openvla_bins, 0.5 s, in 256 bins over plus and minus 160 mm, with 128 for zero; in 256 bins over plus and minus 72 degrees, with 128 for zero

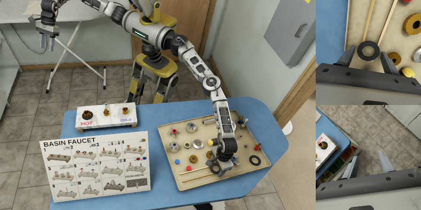R -591 -307 1195, -24 89 38, -90 -35 25, 52. L 284 303 1091, -4 64 76, -32 -73 60, 68. Base. Camera 1040, 5 -64 -76

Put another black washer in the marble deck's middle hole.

128 128 128 128 128 128 120 128 128 129 128 128 128 111 128 128 128
